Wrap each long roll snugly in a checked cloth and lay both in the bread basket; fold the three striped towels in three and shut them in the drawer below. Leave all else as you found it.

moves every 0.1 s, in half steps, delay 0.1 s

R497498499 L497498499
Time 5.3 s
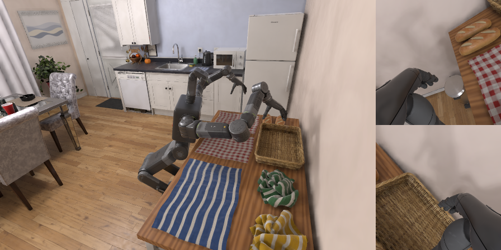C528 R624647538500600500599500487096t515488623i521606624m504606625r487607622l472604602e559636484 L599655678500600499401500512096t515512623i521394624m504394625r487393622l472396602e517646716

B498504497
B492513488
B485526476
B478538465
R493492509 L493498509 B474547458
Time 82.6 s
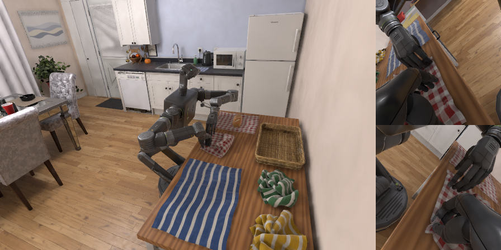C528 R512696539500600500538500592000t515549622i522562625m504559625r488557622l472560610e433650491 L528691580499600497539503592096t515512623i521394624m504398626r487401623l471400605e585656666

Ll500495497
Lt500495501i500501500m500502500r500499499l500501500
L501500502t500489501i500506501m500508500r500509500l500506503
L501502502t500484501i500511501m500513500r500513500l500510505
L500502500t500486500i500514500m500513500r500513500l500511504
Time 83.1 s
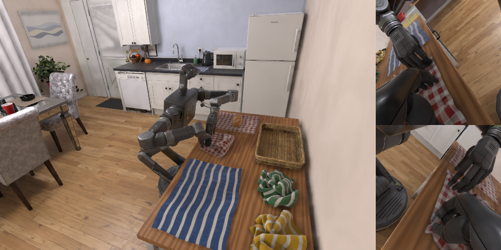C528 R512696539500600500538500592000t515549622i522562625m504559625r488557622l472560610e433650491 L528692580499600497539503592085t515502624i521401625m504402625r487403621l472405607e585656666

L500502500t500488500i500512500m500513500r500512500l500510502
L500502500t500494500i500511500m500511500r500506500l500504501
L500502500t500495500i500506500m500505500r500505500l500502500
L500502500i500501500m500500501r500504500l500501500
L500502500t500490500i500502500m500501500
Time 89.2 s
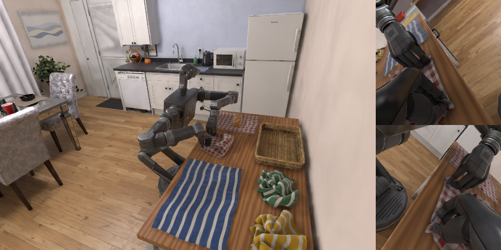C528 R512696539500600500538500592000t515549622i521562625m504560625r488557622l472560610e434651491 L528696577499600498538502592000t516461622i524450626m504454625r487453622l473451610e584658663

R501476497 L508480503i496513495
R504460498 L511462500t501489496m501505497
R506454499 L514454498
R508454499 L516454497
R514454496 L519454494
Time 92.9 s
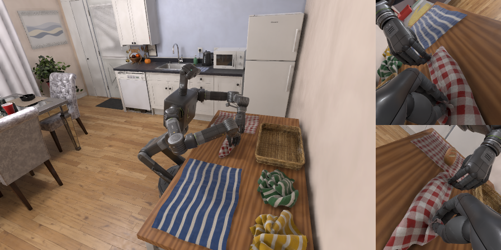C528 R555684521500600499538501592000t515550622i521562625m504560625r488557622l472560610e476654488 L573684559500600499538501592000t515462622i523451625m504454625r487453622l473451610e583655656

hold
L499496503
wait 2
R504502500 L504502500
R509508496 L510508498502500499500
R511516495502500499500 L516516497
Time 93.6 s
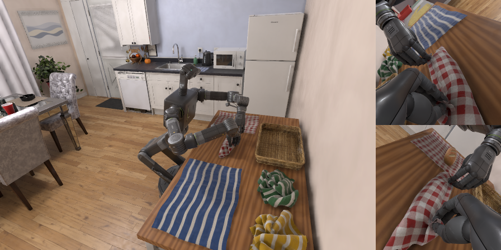C528 R556684521500600499538501592000t515550622i521562625m504560625r488557622l472560610e477654488 L573684559500600499538501592000t515462622i523451625m504454625r487453622l473451610e583655655

R512520493 L516520497502500499500
R509520496 L513522499
R507520497 L509520501e499504498
R504516498 L505518502
R502514499 L503514503
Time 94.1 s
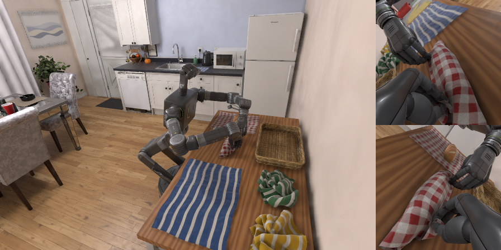C528 R559689519500600500538500592000t515550622i521563625m504560625r488557622l472560610e478656489 L576689557500600500538500592000t515462622i523451625m504453625r487453622l473451610e583656655

L502510504
hold
hold
R499502498t501509496 L502504506m501505497r500499500l500499500
R500502496t501498499i500499499m500503499r500506501l499505501 L505506507t501497499i498501499m500495500r499491501l497492501
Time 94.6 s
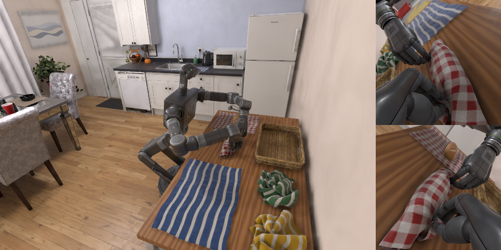C528 R559691519500600500539500592000t515550622i521563625m504560625r488557622l472560610e478657489 L577690557500600500538500592000t515462622i523451625m504453626r487453622l473451610e583657655

R499504494t500478503i500510501m500513501r500514501l499515501 L505506507t500513502i499484502m499481502r499480502l497478502
R499502494t500466503i500517500m500519500r500519500l500520500 L505504507t500525502i500473501m499471501r498469500l499471500
R500500496t499466502i500517500m500517500 L505500507t500526502i500471500m500471499r500478500
R501496497i500510500r500511499l501511498 L505498507t500516500i499482498m501483498r502489498
R502496499i500503500r500507500 L506498504i498489498r502493499l502492499
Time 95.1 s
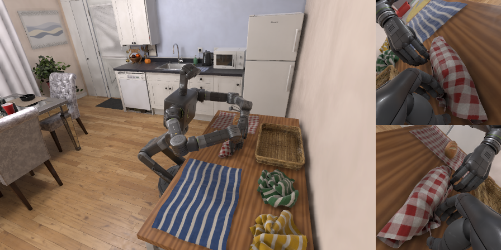C528 R560692517500600500539500592050t515515624i521581625m504580625r488578622l472581610e478657489 L578692558500600500538500592050t515487625i522422626m504421626r487423622l471421610e583658656

R503496497r500504500 L506498504t500501500i499495499m500498500
R503498497l500501500 L505498502i500498500
R503498497 L506498504
R503498497 L506496504
R503496497e504492500 L506496504
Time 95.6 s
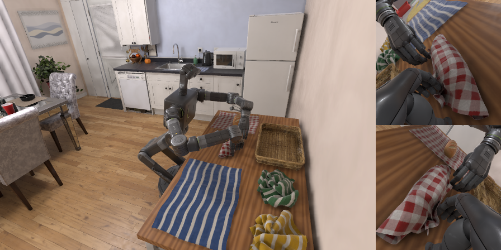C528 R561692515500600500538500592054t515512624i521581625m504581625r488582622l473584609e479657489 L580692559500600500538500592054t515488625i521418625m504419625r488418622l473416610e583658656

R503496497 L506496504
R503496497 L506496504
R503496497 L505496502
R504494498 L505496502
hold
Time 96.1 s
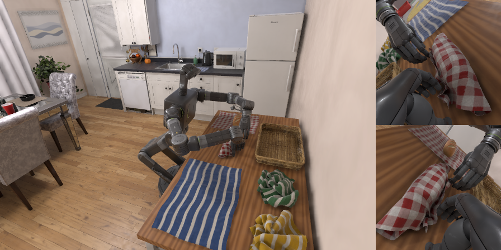C528 R562691514500600500539500592054t515512624i521581625m504581625r488582622l473584609e480656489 L582692559500600500538500592054t515488625i521418625m504419625r488418622l473416610e583658655

R501496502
L499496503
hold
hold
R506478499 L507478501
R512458497 L513458501
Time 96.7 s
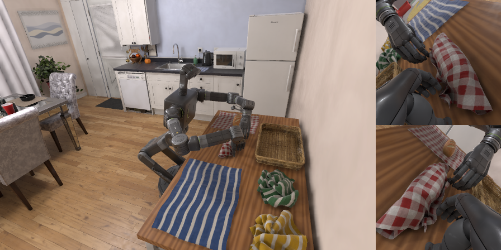C528 R562691514500600500538500592054t515512624i521581625m504581625r488582622l473584609e481655489 L582691559500600500538500592054t515488625i521418625m504419625r488418622l473416610e583657655

R514436503 L517436510
R514430512 L516432522
R515430526 L518430536
R515440535 L519440544e505468526
R516452537 L520452546
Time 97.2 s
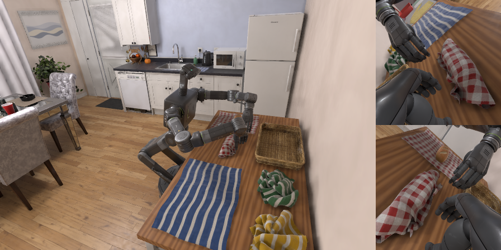C528 R566676516500600500538500592054t515512624i521581625m504581625r488582622l473584609e488650491 L587676563500600500538500592054t515488625i521418625m504419625r488418622l473416610e584649658

R514464533 L515466539
R507480521 L508482525
R502492510
hold
hold
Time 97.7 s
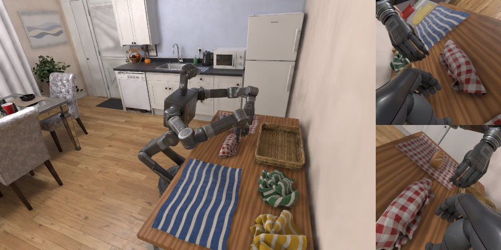C528 R568671521500600500538500592054t515512624i521581625m504581625r488582622l473584609e490648492 L590671569500600500538500592054t515488625i521418625m504419625r488418622l473416610e584647661

hold
R511498530e513494505 L511498530
R524498561e529492512 L526498561
R539498592499500498500e545494520 L542500593
R547500606e555498527 L548502608
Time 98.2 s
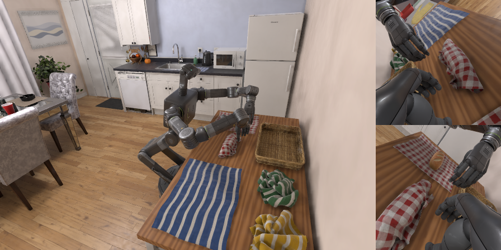C528 R571671528500600500538500592054t515512624i521581625m504581625r488582622l473584609e495647494 L593671576500600500538500592054t515488625i521418625m504419625r488418622l473416610e585649670

R551502609499500498500e564496533 L551504609
R549506605499500498500e566496537 L551504604499500498500
R549508599 L551506598
R548506593498500496500 L549508594
R548508588 L548510588e489506550
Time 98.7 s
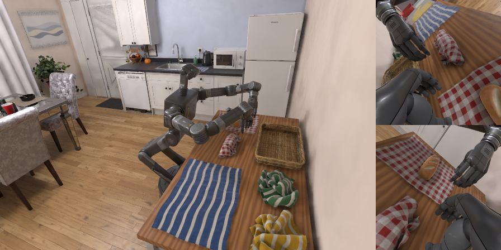C528 R584672554501600499539500592054t515512624i521581625m504581625r488582622l473584609e511646504 L606672602501600499538501592054t515488625i521418625m504419625r488418622l473416610e583652688

R549512585 L548512586500500500500e487506547
R548516582501500497500 L546514583e489504540
R546518578 L544518577e490506533
R545526570 L543526571499500498500
R545536565499500498500 L543536564
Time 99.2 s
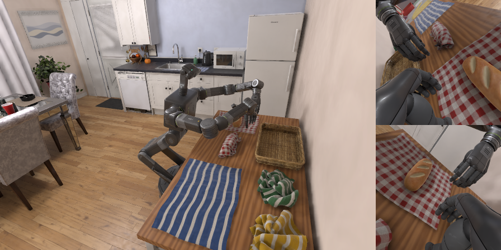C528 R597676575502600499538500592054t515512624i521581625m504581625r488582622l473584609e525647517 L618676623501600498538501592054t515488625i521418625m504419625r488418622l473416610e580654699

R543550555 L541550554499500498500
R541560545 L534560544
R533556532 L527556532499500498500
R525546522499500498500e518516532 L518544523
R511524511 L510522513
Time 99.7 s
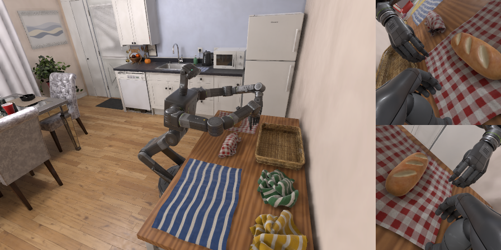C528 R607690587503600498538501592054t515512624i521581625m504581625r488582622l473584609e533652528 L627690635502600497538502592054t515488625i521418625m504419625r488418622l473416610e579659702

R502508504 L502506504
hold
hold
hold
hold
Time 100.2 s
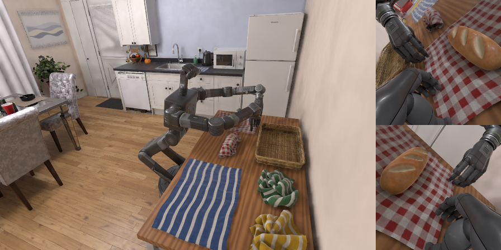C528 R609692588503600498538501592054t515512624i521581625m504581625r488582622l473584609e533652529 L628692636502600497538502592054t515488625i521418625m504419625r488418622l473416610e579660702

hold
R496496495 L496496495
hold
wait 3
R499506503 L499504498
R502514504501500502500 L502512499
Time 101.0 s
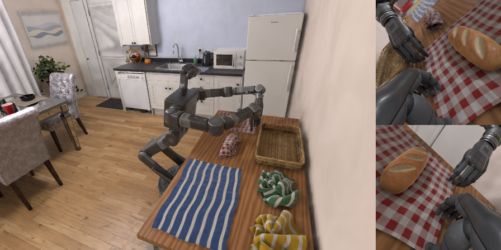C528 R608692587503600498538501592054t515512624i521581625m504581625r488582622l473584609e533653529 L628692635502600497538502592054t515488625i521418625m504419625r488418622l473416610e579660702

R502520506 L504520498501500502500
R502518506 L504520498
R502518506 L503518497
R502516504501500502500 L503514497
R501510502 L501510497
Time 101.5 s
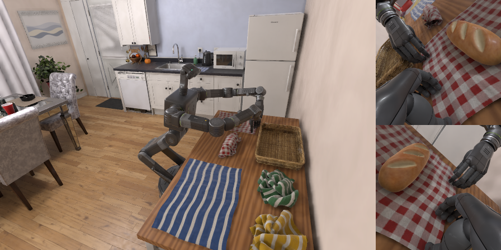C528 R610696589502600498538501592054t515512624i521580625m504581625r488582622l473584609e534655531 L630696635502600497538502592055t515488625i521418625m504419625r488418622l473416610e579661700

R500510500 L499510498501500502500
hold
Ri500502501m501501501 Lt499498500
Rt501501501i500503501
Rt500506500i500496500m500496500r500495500l500494500 Lt499494500i500505500m500505500r500505500l500503500
Ri500495500m500495500
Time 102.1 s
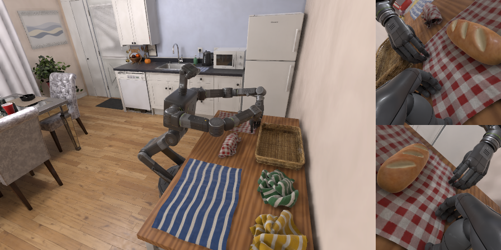C528 R610696589502600499538500592053t515511625i521579625m504581625r488582622l473584609e534655532 L630696635502600498538501592055t516489624i521419625m504419625r488418622l473416610e580661699

Rm500495500r500495500l500495500 Li500505500m500505500r500505500l500503500
R499510498t501505500i500495500m500495500r500495500l500495500 Li500505500m500505500r500505500l500503500
Rt501504500i500495500m500495500r500494500l500495500 Li500505500m500505500r500505500l500503500
Rt500504500i500495500m500495500r500494500l500495500 Lt499500500i500505500m500505500r500505500l500503500
Rt500505500i500495500m500495500r500494500l500495500 Li500505500m500506500r500505500l500503500
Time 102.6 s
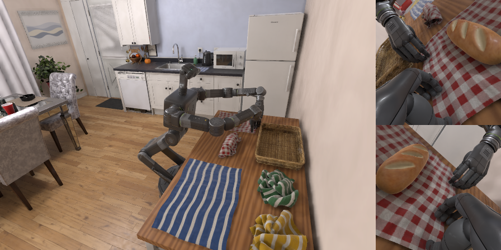C528 R610696590502600499538500592043t515517624i521576625m504575625r488572622l473574609e535655532 L630696635502600498538501592048t515488625i521424626m504424626r488427622l473421610e580661699

Ri500495500m500495500r500494500l500495500 Li500506500m500506500r500505500l500503500
Rt500504500i500494500m500494500r500494500l500495500 Li500506500m500506500r500505500l500503500
Rt500505500m500499500r500494500l500495500 Li500506500m500501499r500506500l500503500
Ri500493499r500494500l500495500 Li500507499r500505500l500504500
Rt500505500i500492499r500494500l500495500 L499510503t500497500i500504499m500502499r500501500l500505500
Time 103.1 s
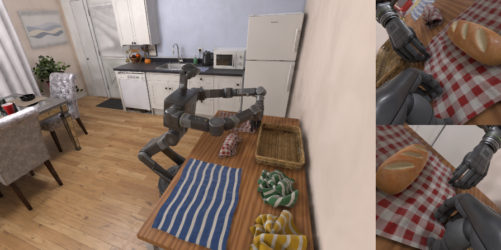C528 R610696590502600500538499592036t515522624i521574626m504573626r488563622l473567609e534655532 L630696634501600497538502592047t515489625i521427626m504428626r488435622l472426610e580661699

Rt500505500i500492499r500494500l500495500 Lt500490499i500507498m500503499l500506500
Rt500505500i500498500r500494500l500495500 Lt500484498i499510498m500505499
Rt500505500r500494500l500495500 Lt501480497i499510498m500506499l500503500
Rt500505500r500494499l500495500 Lt501482498i500508499r500502500l500503500
Rt500505500r500494499l500495500 Lt501485498i500506499m500505500r500504500l500505500
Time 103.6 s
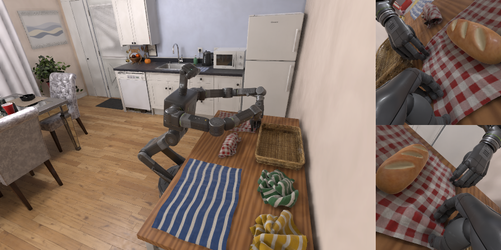C528 R610696590502600499538500592030t515528625i521573626m504573626r488554622l473559609e534655532 L630697635502600498538501593026t515477623i520438624m504434624r488435622l472433610e580661699

Rt500505500r500494500l500495500 Lt501489498i500506499m500506499r500506500l500506500
Rt500506500l500495500 Lt501492498i500506499m500506499r500506500l500506500
Rt500506500l500495500 Lt500495499i500506499m500505500r500505500l500505500
Rt501506500l500495500 Lt500496499m500504500r500504500
Rt501507499 Lt500497500i500506499m500503500r500503500l500503500
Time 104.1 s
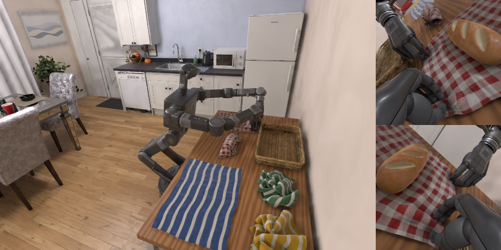C528 R610696590502600499538500592025t514533625i521574626m504573626r488547622l473551609e534655532 L630697634501600497538502592005t516463621i521444623m504442623r488443622l472441610e580662699

Rt501507499 Lt500497500i500506499m500504500r500503500l500503500
Rt500507499 Lt500497500i500507499r500504500l500504500
Lt500496500m500504500
Rt500504501 Lt500495499i499508498m500504500r500504500l501504499
Rt500504501 Li499508498r500503500
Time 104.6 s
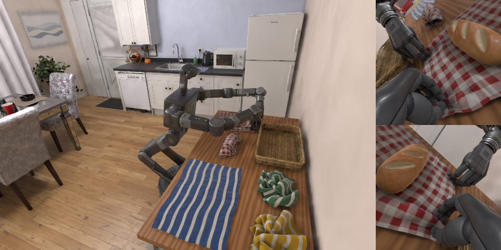C528 R610696590502600500538500593016t515542624i521573626m504572626r488547622l473549609e534655532 L630697634501600497538502592000t516460621i521446624m504447624r488448622l472446610e580662699

Rt500504500 Lt500494498i499509498m500504500r500504500l500504500
Rt500504498i500494499m500496499r499512500l498508501 Lt501493498i499510497l500503500
Rt501511496i500490498m500494499r500517500l500517500 Lt501492498i499510497m500504499
Rt502516494i499487498m500493499 Lt501491497i499511496r500501499
Rt502514495i499487498m500495499 Lm501504499
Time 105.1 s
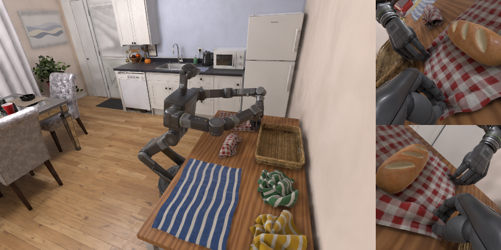C528 R610696590502600500538500592004t515551623i521572625m504568625r487559622l472560610e535655532 L629696634501600497538503592000t515460622i520448625m504450624r488452622l472451609e580662699

Rt501509496 Lt501490497i500512496
Rt500506497i500487497m500497499r500499500l499500500
R497510493 L501510502m500504498
Rl500499500 Lt501488496i499512496m500505498
R498510494 L496510502
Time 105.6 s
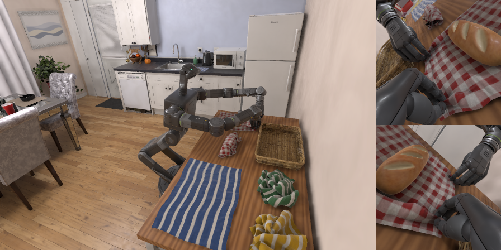C528 R610696591502600500538499592000t516558620i521571626m504566625r488563622l472565609e535656532 L630696634501600497538503592000t516461623i522449626m504450625r488453621l472451609e580662699

Li498512495m500505498
L496508502t501487495i498512495m500505498
hold
R498510494 L498510501
L497510499
R498510496
hold
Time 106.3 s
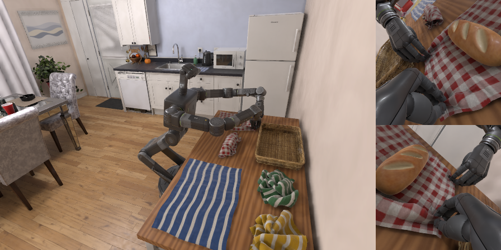C528 R610696591502600500538500592000t516557620i521570625m504566624r488562622l473565609e535655533 L629696634501600497538502592000t515461623i522450626m504452625r488453621l472451609e580662699

L497508499
R497510497
L497508497
hold
R499510498
L497508497
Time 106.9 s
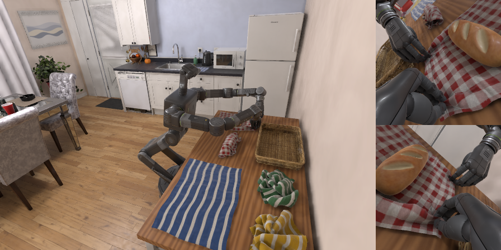C528 R610696591502600500538500592000t516557621i521569625m504566624r488562622l473565609e535655533 L629696633501600497538502592000t515461623i522450626m504452625r488453621l472451609e580662699

hold
R497510499i499490498
L497508497
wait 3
R498500501497500499500 L493498499
R497488503497500497500 L488488498501500497500e497490512
